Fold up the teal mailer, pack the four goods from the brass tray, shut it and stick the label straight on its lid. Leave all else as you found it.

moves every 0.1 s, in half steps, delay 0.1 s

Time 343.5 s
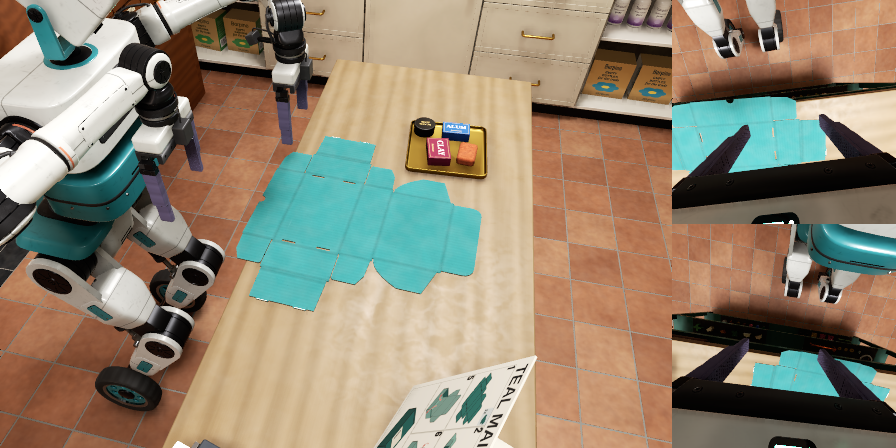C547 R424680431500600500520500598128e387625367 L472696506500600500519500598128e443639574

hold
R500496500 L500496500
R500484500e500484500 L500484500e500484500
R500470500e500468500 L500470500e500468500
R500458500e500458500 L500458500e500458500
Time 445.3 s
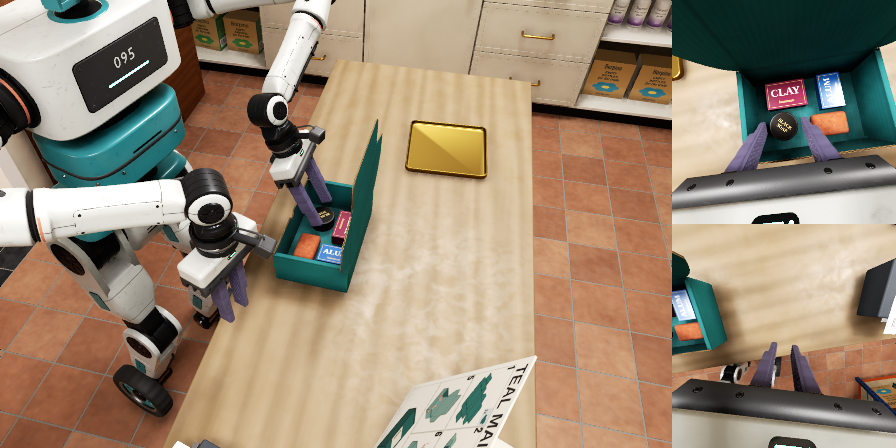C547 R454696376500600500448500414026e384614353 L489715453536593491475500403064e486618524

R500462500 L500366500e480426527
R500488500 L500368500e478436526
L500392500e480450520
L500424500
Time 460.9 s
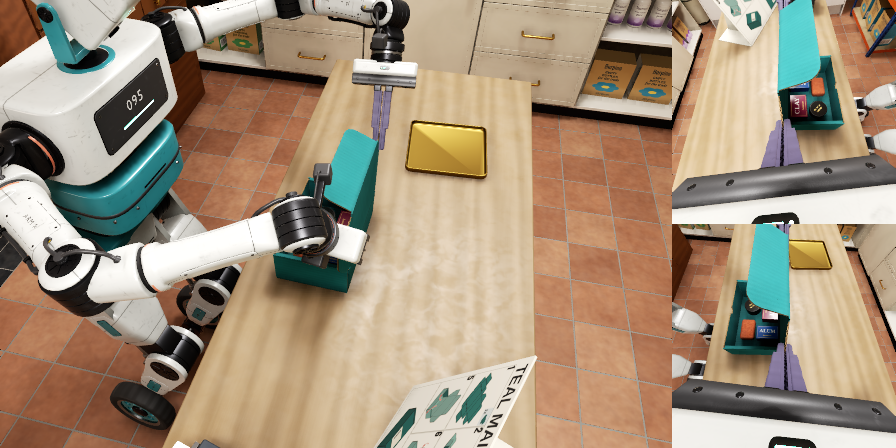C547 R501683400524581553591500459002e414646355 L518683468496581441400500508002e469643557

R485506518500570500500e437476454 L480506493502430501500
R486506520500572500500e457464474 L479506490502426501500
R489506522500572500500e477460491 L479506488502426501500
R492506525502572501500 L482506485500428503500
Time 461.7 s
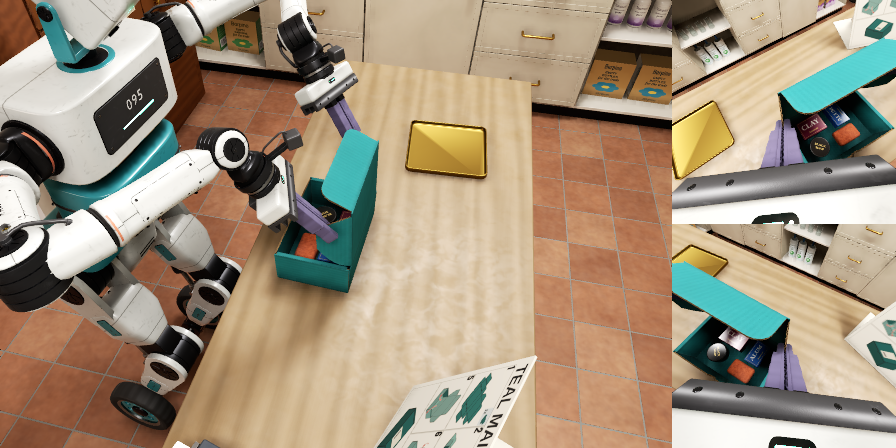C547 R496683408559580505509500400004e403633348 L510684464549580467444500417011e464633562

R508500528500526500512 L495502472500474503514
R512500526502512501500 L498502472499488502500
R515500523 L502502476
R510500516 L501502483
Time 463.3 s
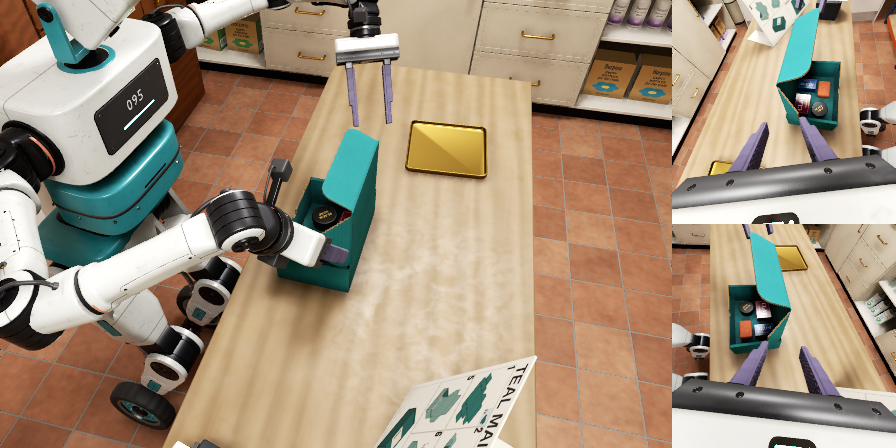C547 R494676392536577553587492452058e399648343 L517676479506577437400508500058e459644572

R529528512502458486500 L519526477491542489500
R510510506501484493500 L508510491495516493500
hold
hold
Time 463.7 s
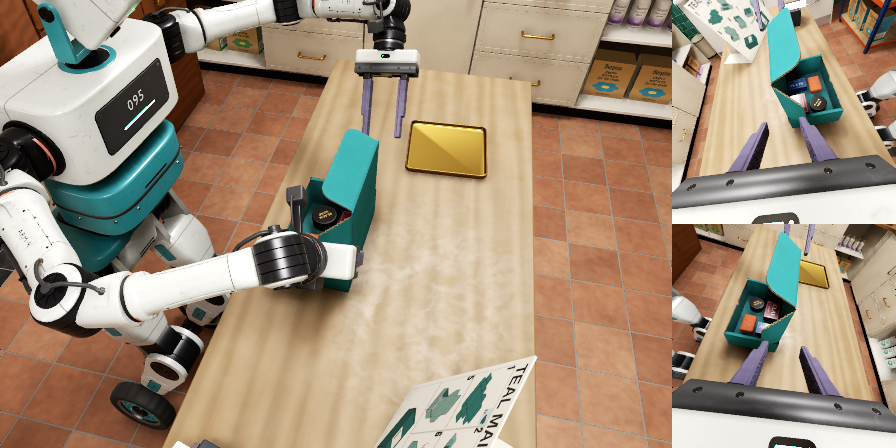C547 R499680394526573563596486476058e409653351 L520681475493573432404514525058e466650564

hold
L500500500
R500500506 L502498491502504501500
R503500518497496500500 L509500468503516500500
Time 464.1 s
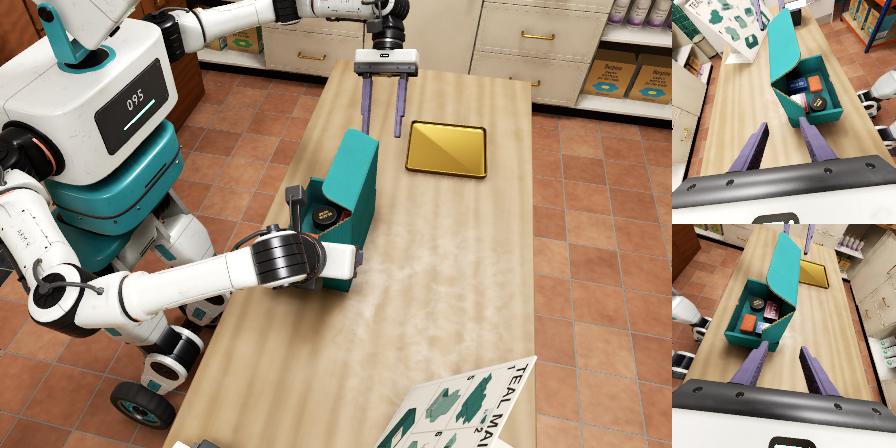C547 R499680394527573563596486475058e409653350 L520681475493573432404514525058e466650564

R505500531497490500500 L507502448503526500500
R509500545496482502500 L495502444504528498500
R509500552496476502500 L483498446504526498500
R507498553497476500500 L478498452503524497500
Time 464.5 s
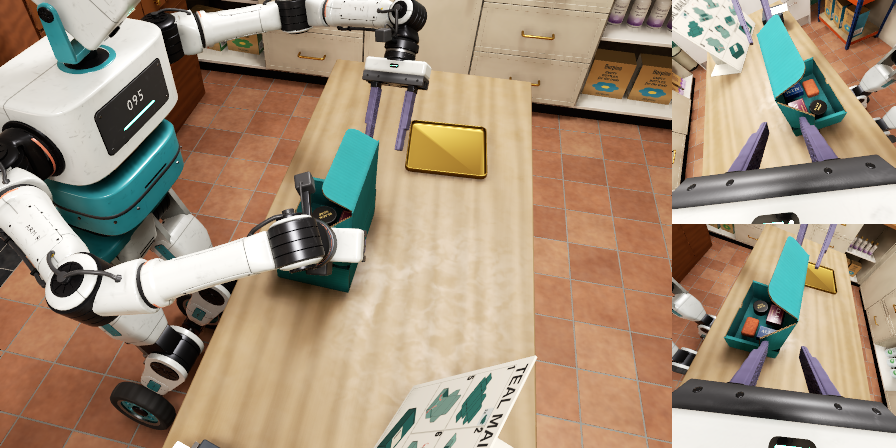C547 R500681400521575563598486483058e414652354 L521681466483575436409513540058e472648551

R503500547497478500500 L475500461503522497500
R496502536496482499500 L476500472503518497500
R487504528495488493500 L473504482500512494500
R472510518494496482500 L466512497496504483500
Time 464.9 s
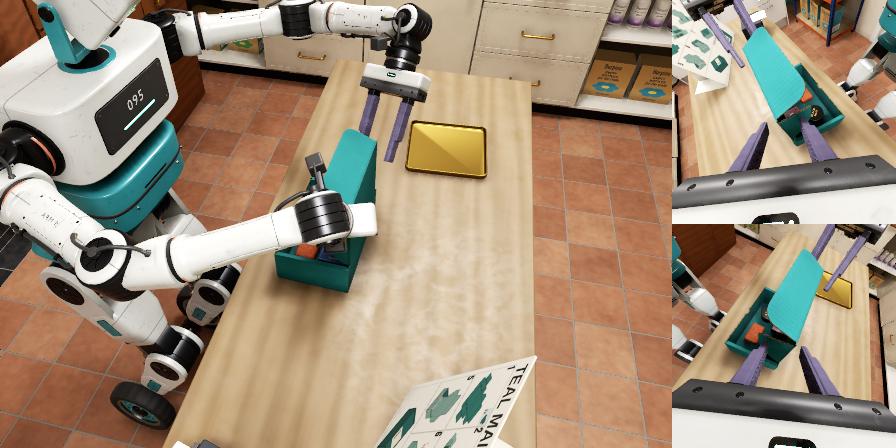C547 R500681410510577563599486501059e421650363 L515681458473577442419514556058e475647541

R460518513492500472500 L458520509492500472500
R454526514490500465500 L454526514488500464500
R457534514490500460500 L457532514487500460500
R460542513489498457500 L461540512486500457500
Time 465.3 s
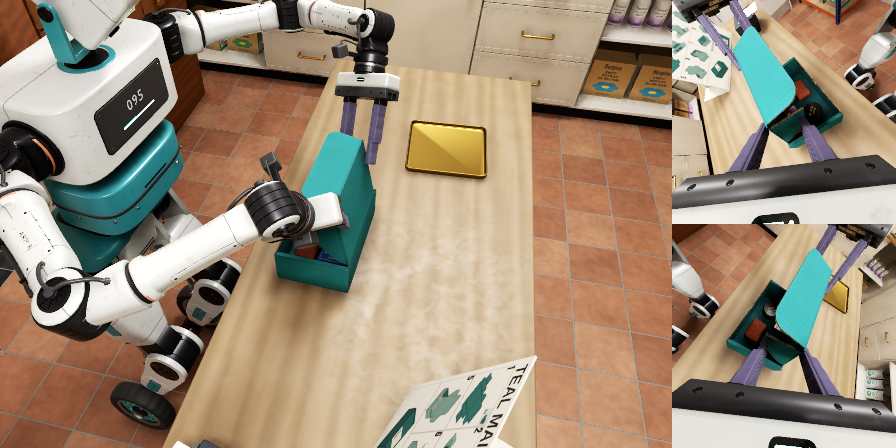C547 R492685413528577558593464504059e409656351 L506685459490577437425536555058e469651557

R463544513488498458500 L464542509486500457500
R470544511487498463500 L471538507487500463500
R477538509490498471500 L478532505489502470500
R486528507494498482500 L486522501493502481500
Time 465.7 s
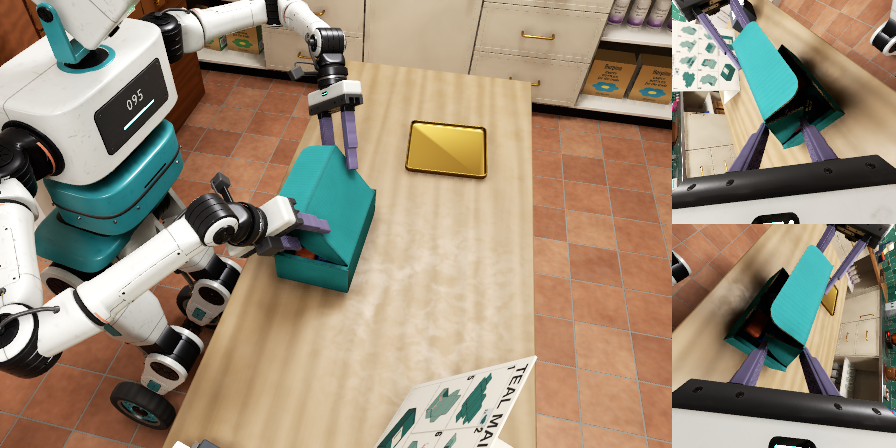C547 R486692415549570551579439508059e392663341 L500693462512571431438560551058e458656574

R493520505496498489500 L493514499496502489500
hold
L500502500
hold
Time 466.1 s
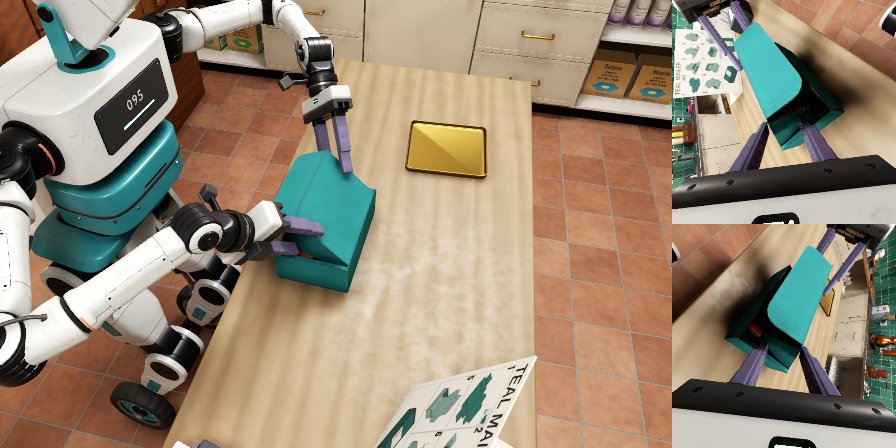C547 R484696416556566550572431510059e386665339 L498696462518567428445568549058e454657578

hold
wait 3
L500500497
hold
hold
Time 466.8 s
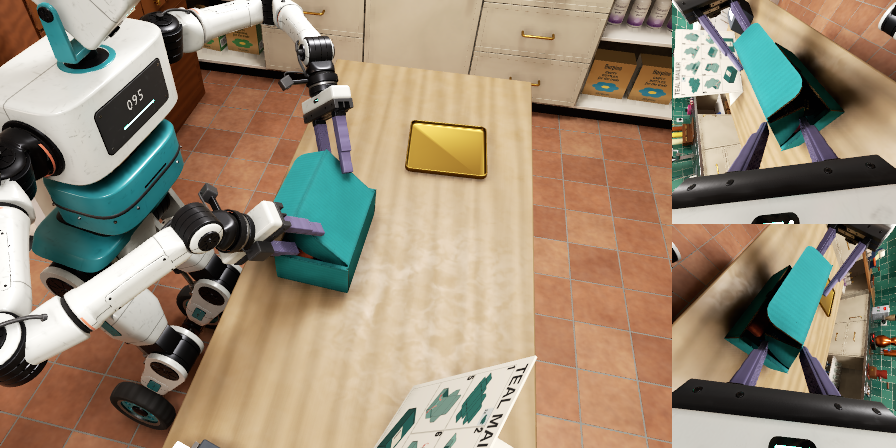C547 R484696416556566550572431510059e386665339 L498696462518567428445568549058e454657578

R504506495492506501500 L490484512
R508510491483514499500 L481462526499498504506
R509510489480516496500 L473434529502490523500e491468511
R510510488480516496500 L468414520507484545511
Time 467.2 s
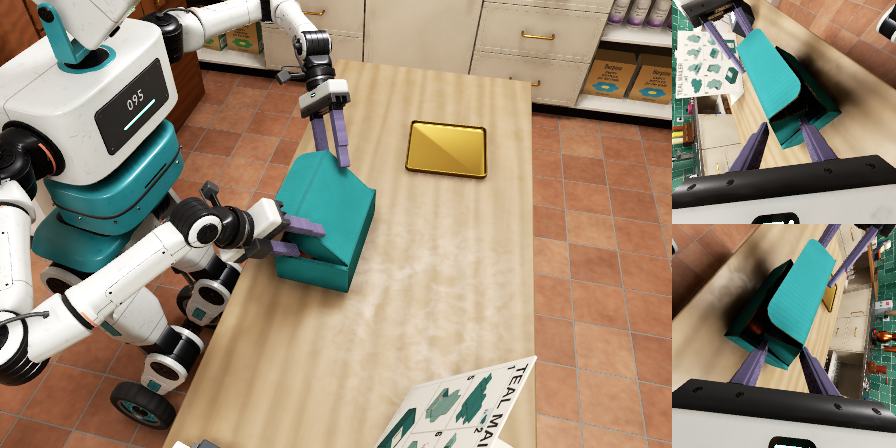C547 R484696415559568543572431511059e387664339 L496692464518567428444567549058e452656581

R513510485479516498500 L468414489512478560500
R512512486481516497500 L469428453517474567500
R508516491488510498500 L475456418521472568500
R504518495 L480486402522472563500e572460372
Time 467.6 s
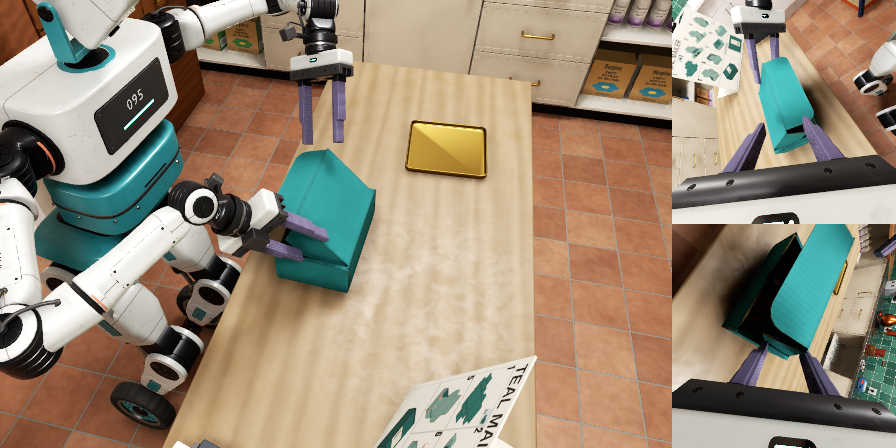C547 R486698413566571526570430512059e392663341 L489675462499576435416534542069e461648571

R501520498 L484528411520476548500
R500522500 L486558433514482530500
L491562461507492514500
L499550483500498500493
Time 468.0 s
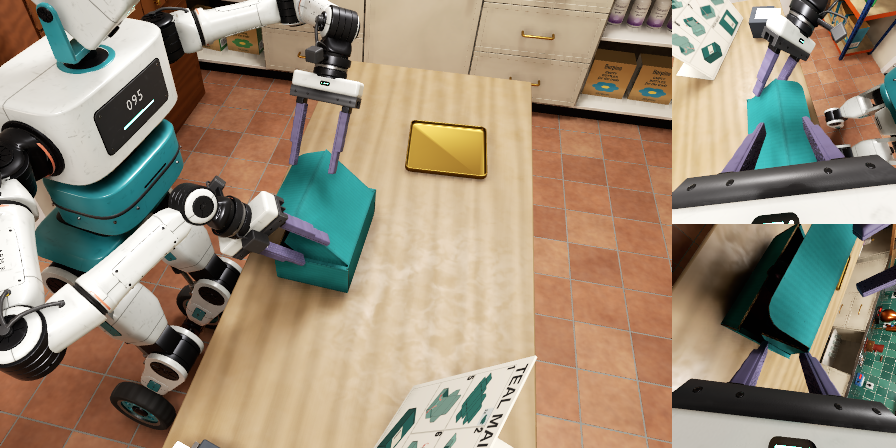C547 R487699412567570524569429512058e392665341 L485679444480582446404495528069e472644548

L503534497494498479500
R500518500 L504524501490498463484
L506518500488500453500
L510516498486500449492
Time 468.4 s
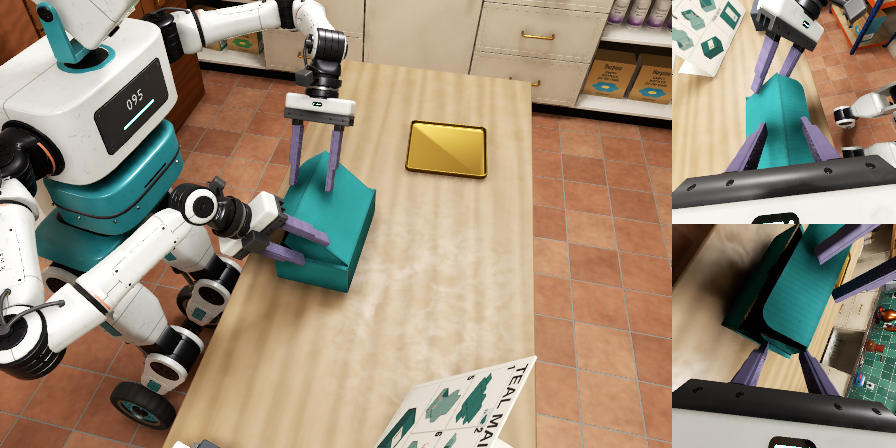C547 R487699412567570524569429512057e392665341 L484687442488582444404503526063e471646551

L510514498488500453500
L507512498488502458497
L507510498490502468500
L506510500495500478500
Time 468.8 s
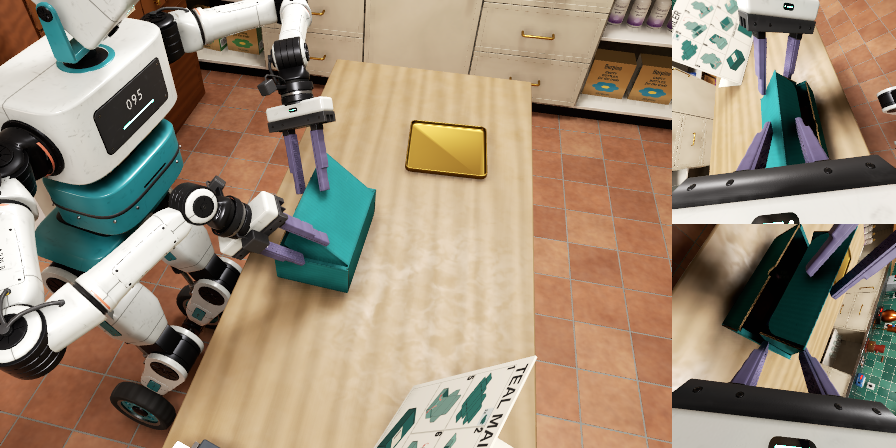C547 R487700412567570524570429512057e392665341 L485689442519574435413544524043e468648560

L503510500497498485500
L502514501498500487500
L497522500496500486500
L493528502496498481503
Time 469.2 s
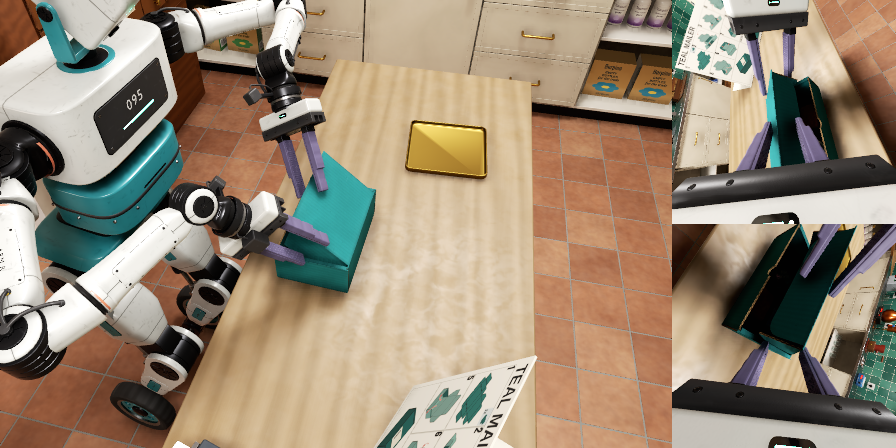C547 R487700412567570524570429512057e392665341 L485691442529568432420556522043e467650562

L492532504496500481500
R501514498 L492530504498500487505e495518509
R500502494 L493522502505500510500
R497486485 L495512503510500532503
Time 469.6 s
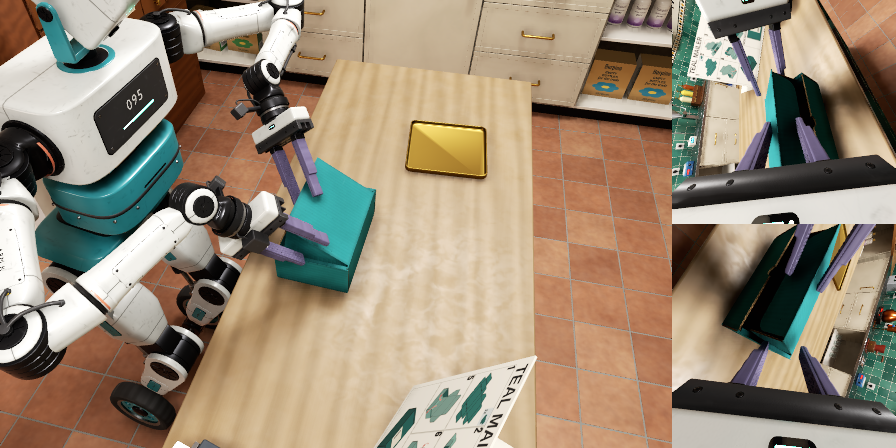C547 R487700412567570524570430513057e392664341 L482696442537560430428567520049e465655564

R494474466 L495506503512500542500
R492468457 L495506503514498546507
R493480471 L490510505518498557500
R499494489 L486510504518500562500
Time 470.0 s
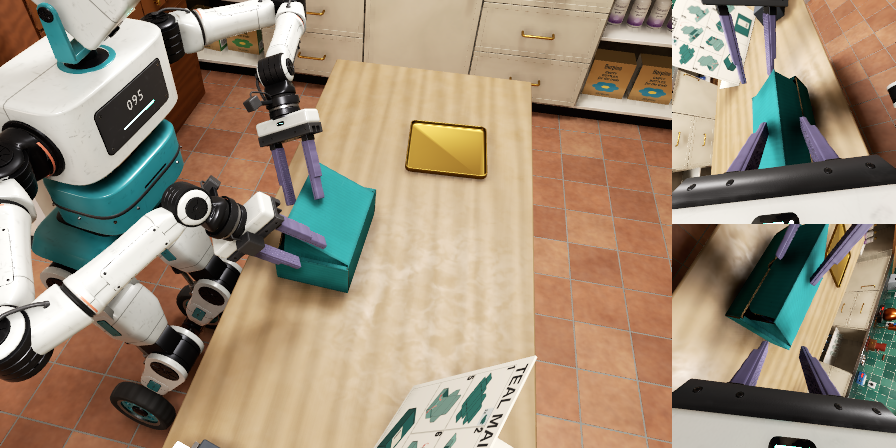C547 R485695406566571524570430513058e388662339 L481697443520573435413544524060e467651562

L489506501511502543500
hold
L494502500502500504500
hold
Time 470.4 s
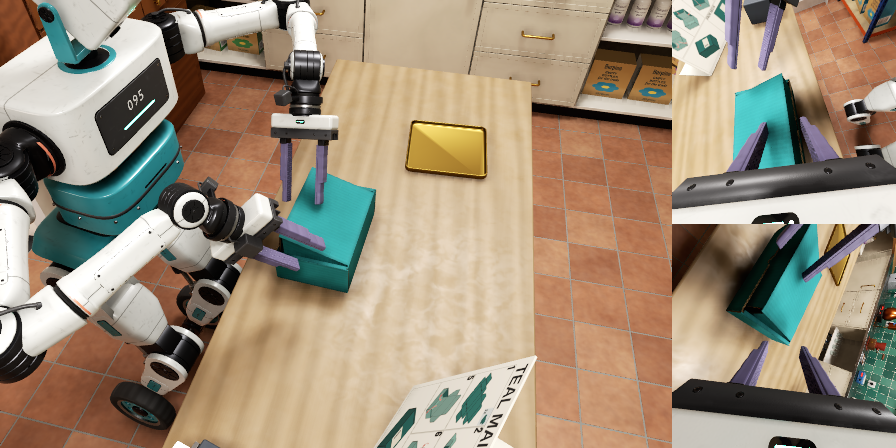C547 R485694405566571524571430513058e387661338 L479698443497581441405515526060e469650557

hold
L493514499504500514503
L488524498506498524500
L491530498506498526500
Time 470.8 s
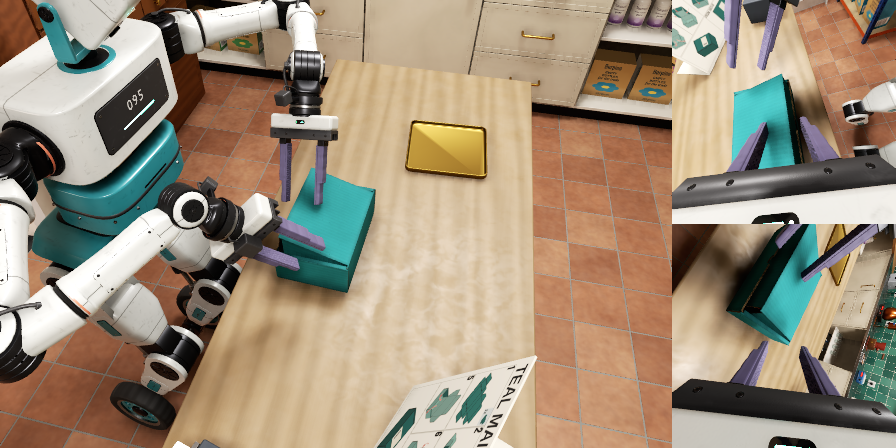C547 R485694405566571524571430513058e387661338 L479699443494581442404511526060e470650556

L496528499506500524500
L498522499504500514503
L501514498
hold
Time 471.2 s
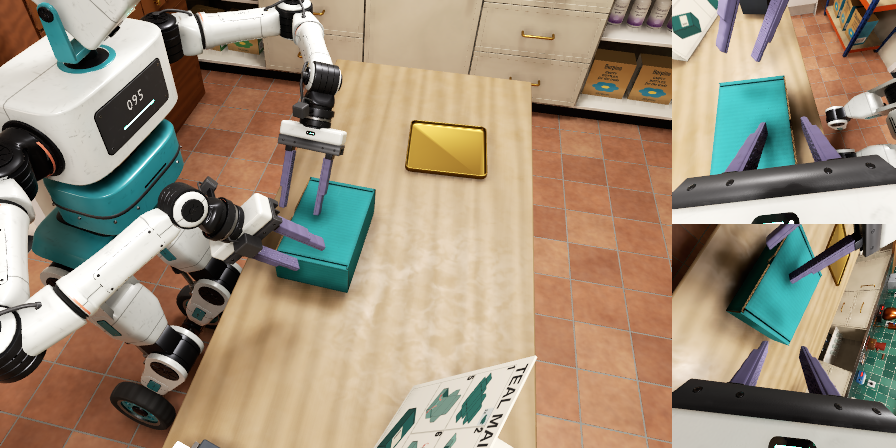C547 R485694405566571524571430513058e387661338 L478704443482582445403495525063e471654553

L500506500
hold
hold
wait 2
R484500476516514503496 L502498501
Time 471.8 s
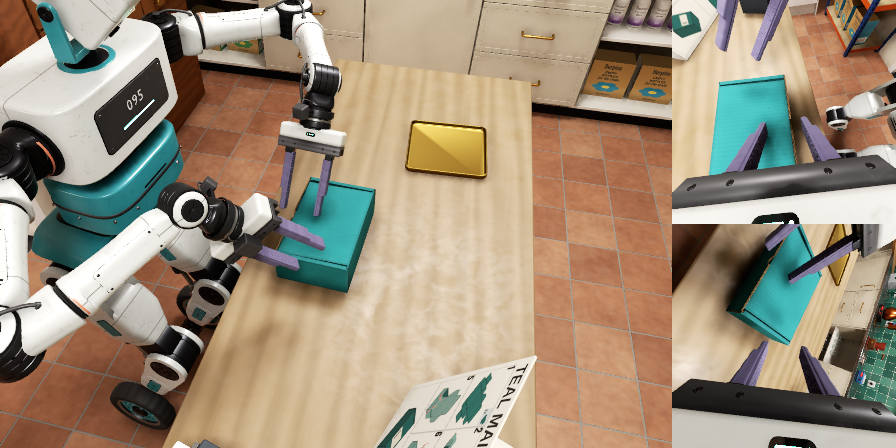C547 R485694405566571524571430513058e387661338 L478705443482582445403495525063e471654553

R467500449533530507488 L503488505502500501497
R448500419551544511500e387486473 L511476509
R432498401565554516480 L518470510500500500482e500482503
R425498390571558518500 L526472509
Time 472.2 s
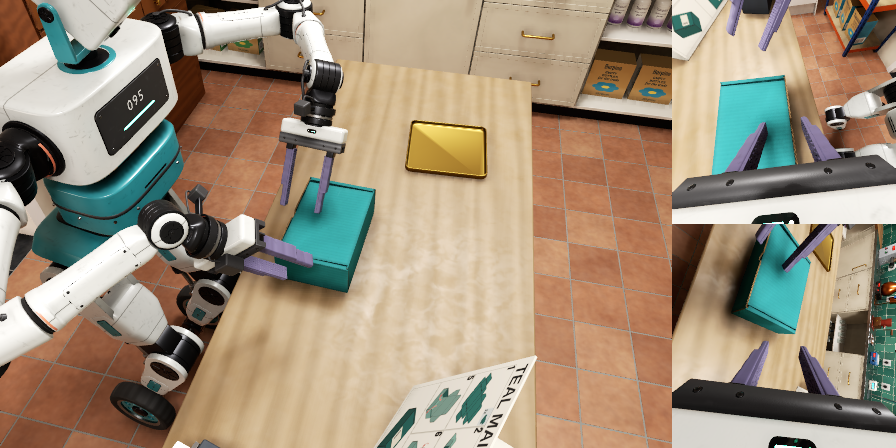C547 R478694395568569526573434482047e372660334 L479702444482582446403495525063e471653553

R427498388574558521492 L530476507500500497467
R428500390576556522500 L535484506
R428498390576554522492 L537490505500500497485
R428498390574554524500 L537492503
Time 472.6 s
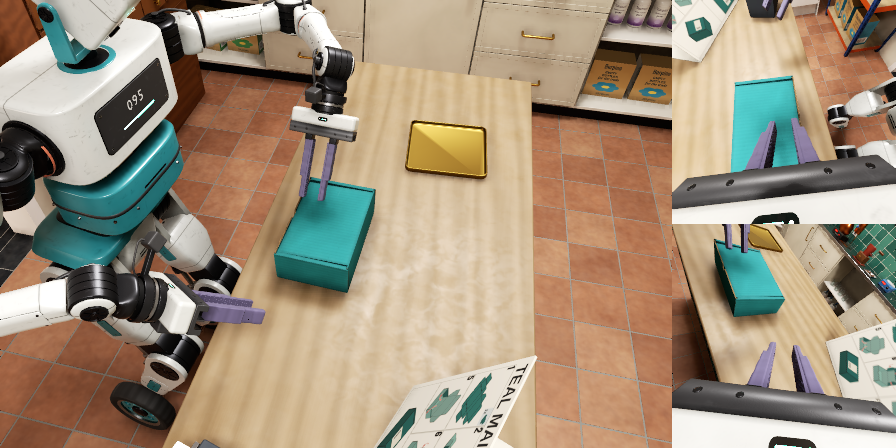C547 R462694371571563532559472424030e340651335 L485697446482582445403496525029e471650553

R428498390575552526500 L537494503498500499487
R428498390577550526500 L540494502
R430498391579548527500e467490517 L540496502500500497500
R429498392579546530500e486502507 L537496503
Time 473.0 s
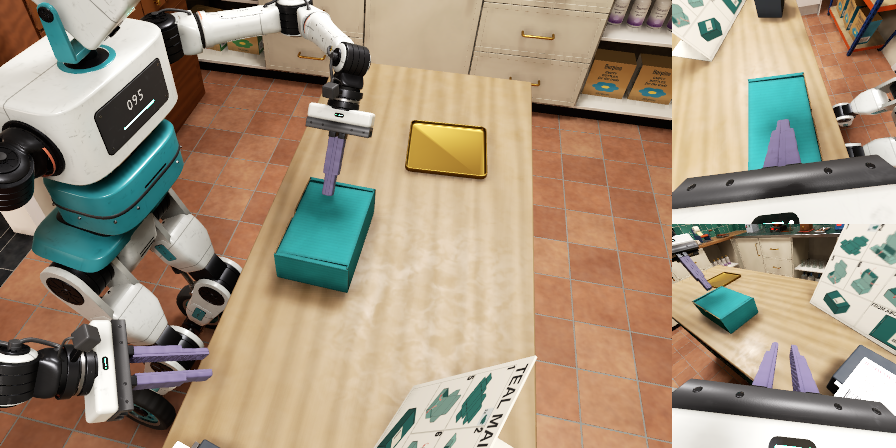C547 R446693346574556537523531408022e325643342 L493696447483582445403497525000e472650551

R429498392579544530497 L537494503500500497500
R430500391579544533500 L540494502500500497500
R432500395577540533500 L539494504500500497500
R445500417563530527500 L530496502
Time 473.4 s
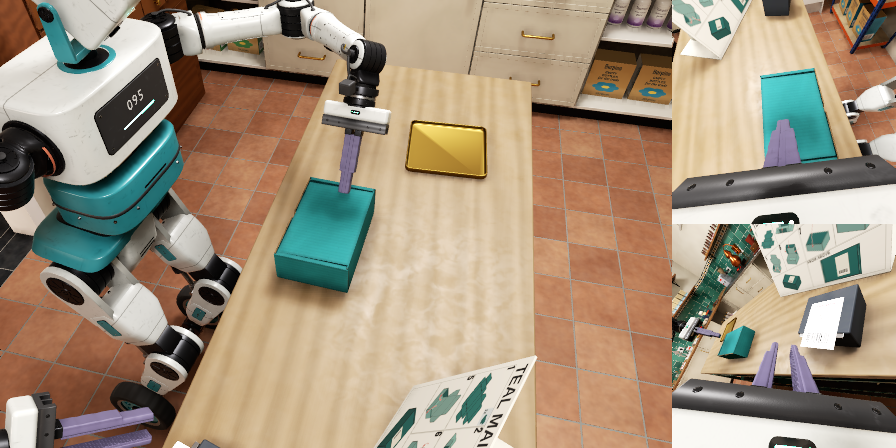C547 R431693325576549542488575435022e324643342 L501695447484582445403499526000e473650548

R461500441546522520500 L520498501
R480502470524512512500 L513500500
hold
R502502501 L500500500
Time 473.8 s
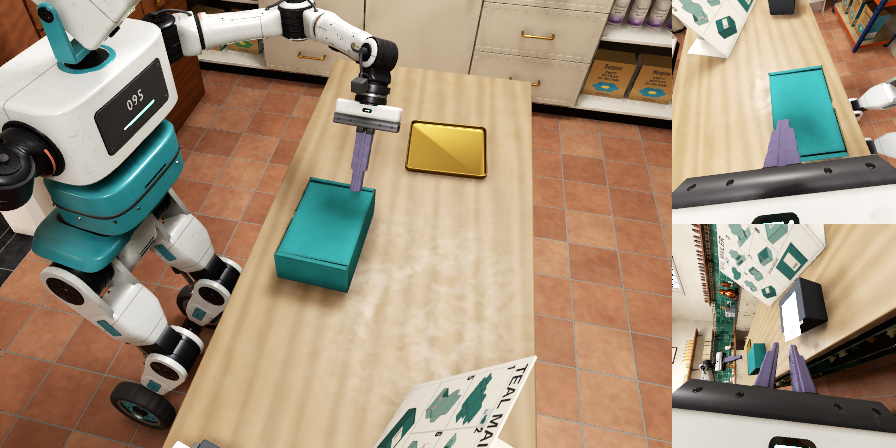C547 R420692308578544546463590476019e329646339 L507694448485582445403499526000e474650545

hold
R503504500501498498500
R510518498508498491500
R517534496514496480500
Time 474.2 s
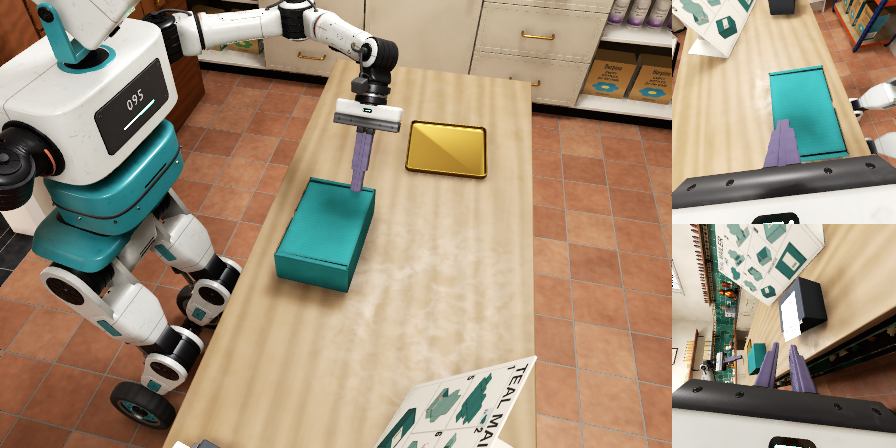C547 R420693308577543546463590477019e330646339 L507694448485582445403499526000e474650545

R524548494519496471500
R531552495519496469500
R540542508512496479500
R546528520505498491500
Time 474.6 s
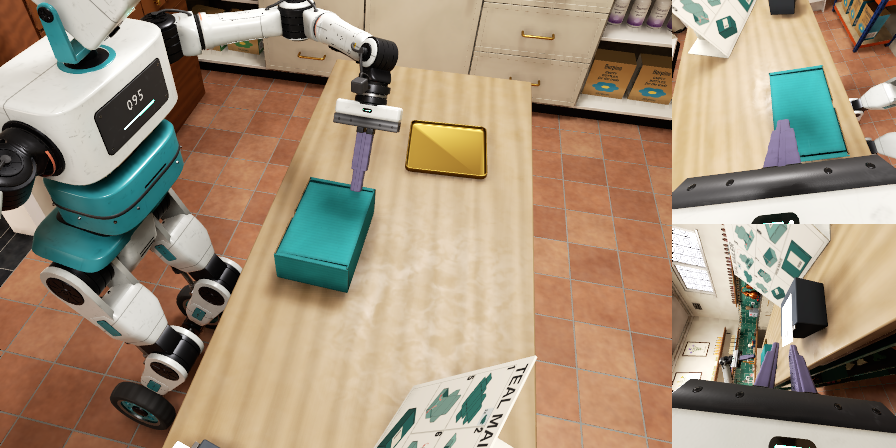C547 R425702306582522553481598488019e343657335 L507694448485582445403500526000e474650545

R539514522
R529508519500502500481
R515504510 L500500500
hold
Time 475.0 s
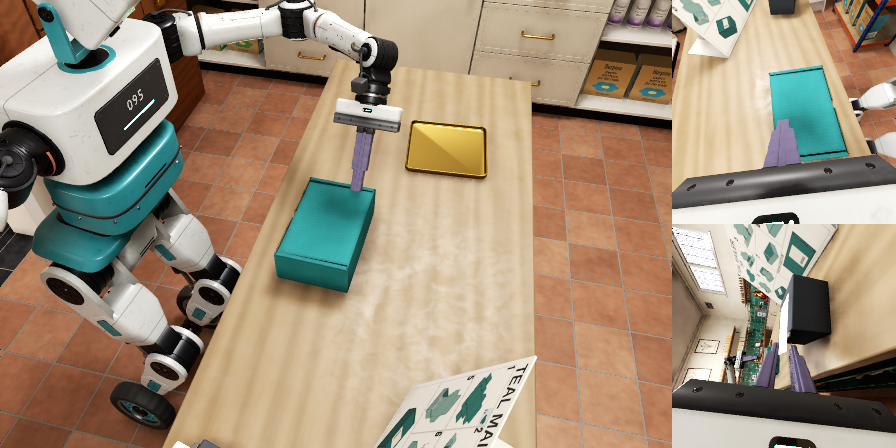C547 R433706311583517554486599491019e347661334 L507694448485582445403500526000e474650545

hold
hold
hold
R500506500
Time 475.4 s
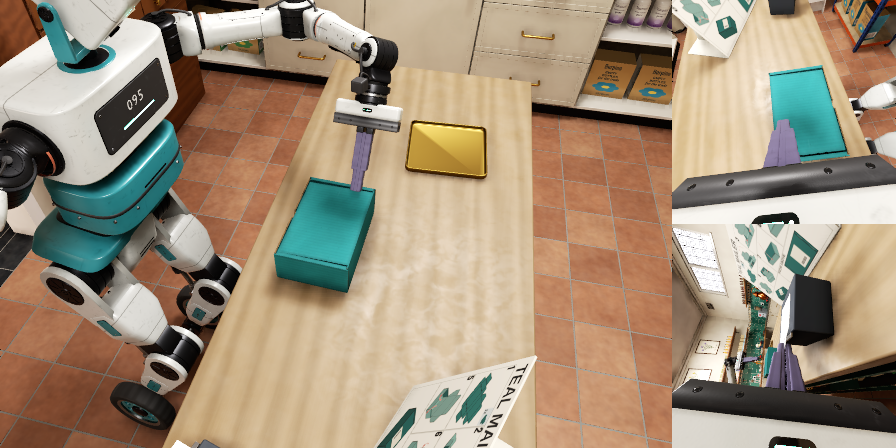C547 R434706311583517554486599491000e347661334 L507694448485582445403500526000e474650545

hold
hold
R500488500
R502468504
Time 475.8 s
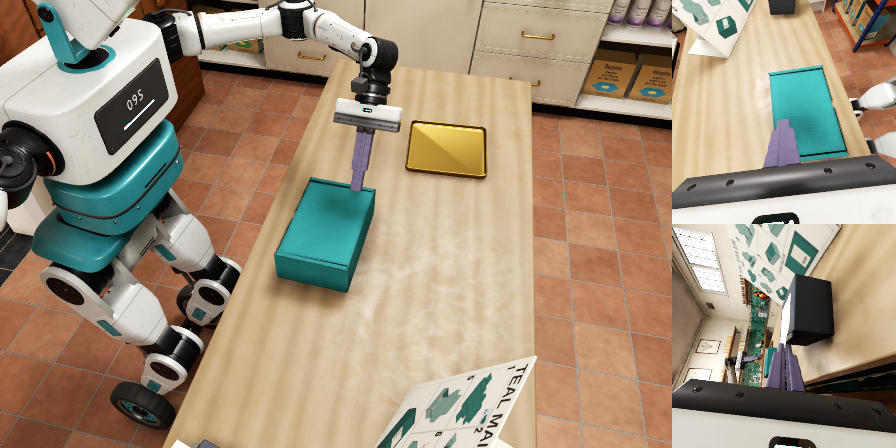C547 R434705311583516554486599491000e347661334 L507694448485582445403499526000e474650545

R511448527
R518446557
R528462579500498500500
R533488594500496500500
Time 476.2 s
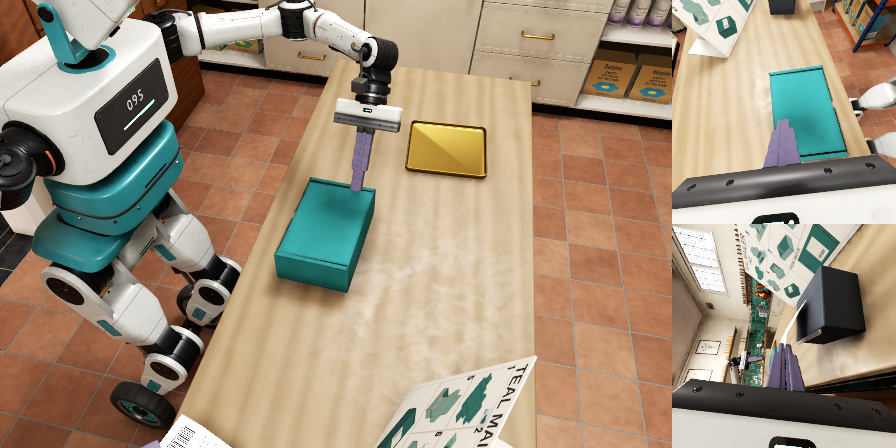C547 R437695319583517554486599490000e339654335 L507694448485582445403499526000e474650545

R535500601500494500500
R535500601500494500500
R535500601501494498500
R535500601501494498500
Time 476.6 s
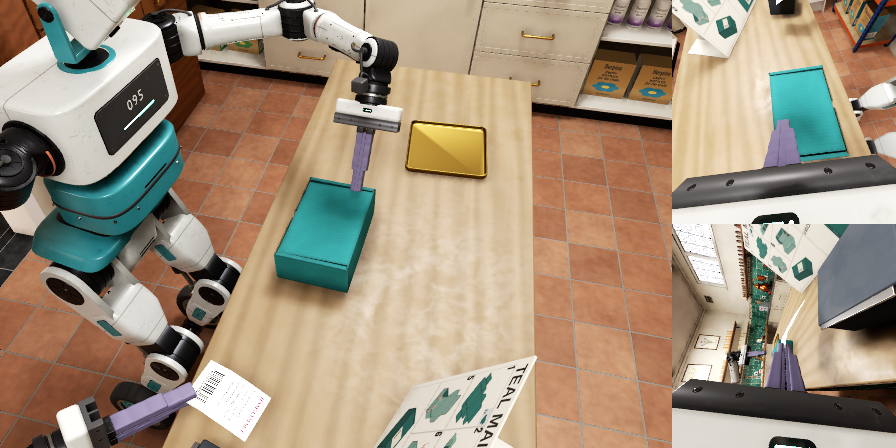C547 R445695341580517557486599490000e334649337 L507694448485582445403499526000e474650545

R535500601501492498500
R535500601501492498500
R537500599500494500500
R537500599500494500500
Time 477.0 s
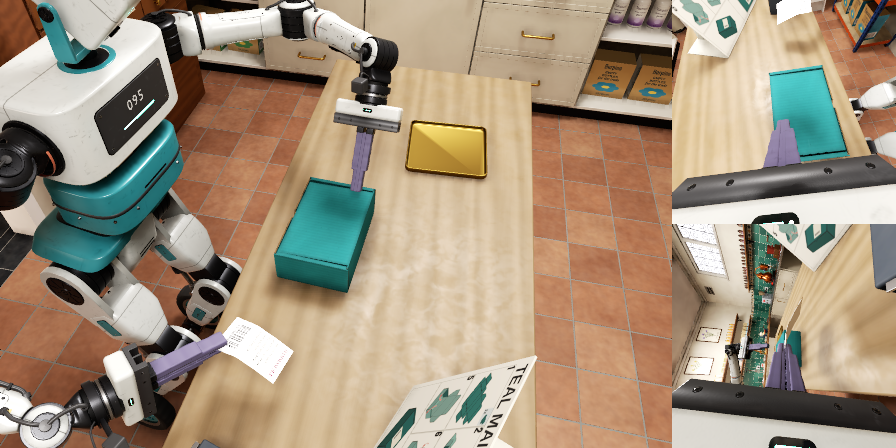C547 R452695361578516561488599490000e335650337 L507694448485582445403499526000e474650545

R535500601501494498500
R535500601501494498500
R534500599500492500500
R534500599500492500500e552528491
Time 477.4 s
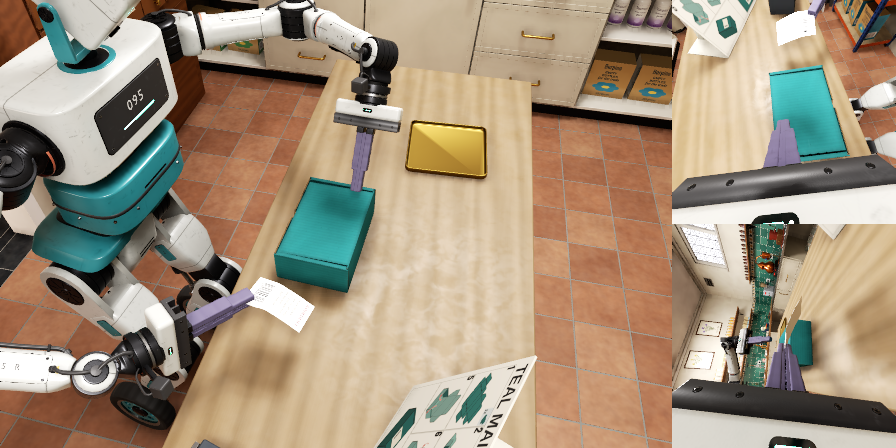C547 R461695385575515565489599490000e341655335 L507694448485582445403499526000e474650545

R537500599501494498500e559524492
R537498599501494498500e564530496
R535500601500494500500
R534500599500496500500
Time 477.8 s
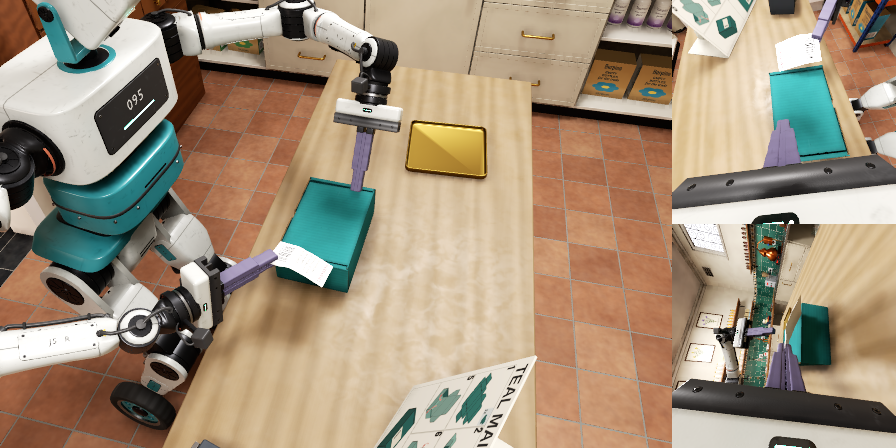C547 R470694407571514569490599490000e353661334 L507694448485582445403500526000e474650545

R534500602
R535504598
R533520591
R528536576
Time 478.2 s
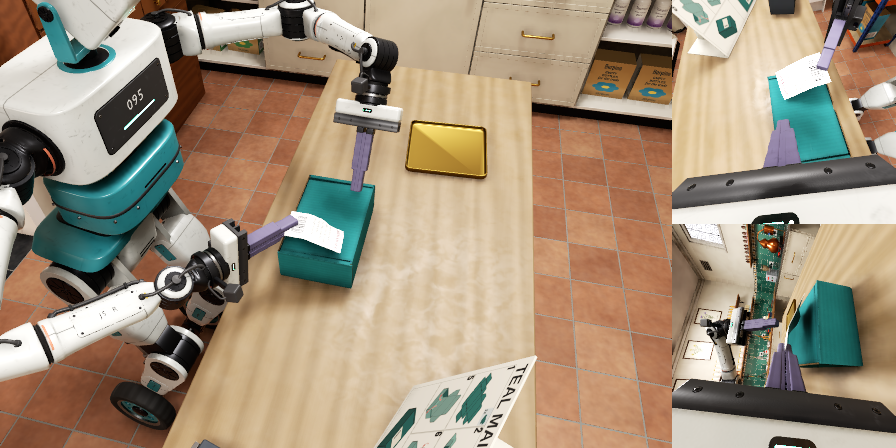C547 R477695429570514570490599490000e370670336 L507694448485582445403500526000e474650545

R517540545
R506534515
R500520500
hold
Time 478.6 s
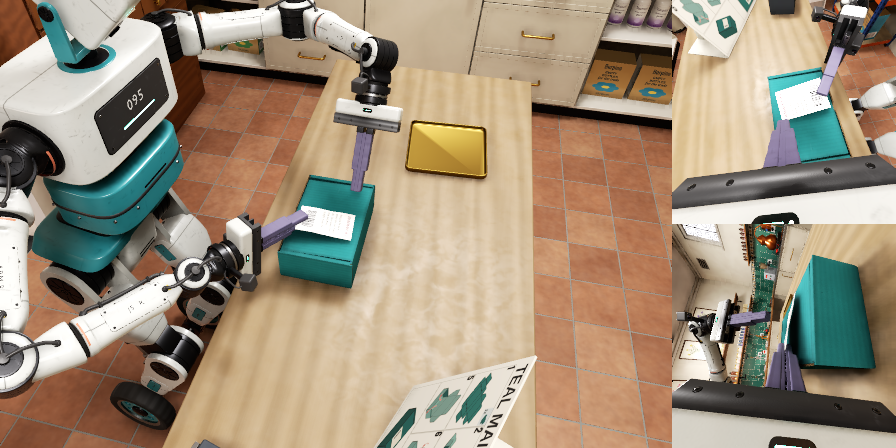C547 R480703438570514570490599490000e378680341 L507694448485582445403500526000e474650545

hold
hold
R500496500
R502492504
R504490511500502500500
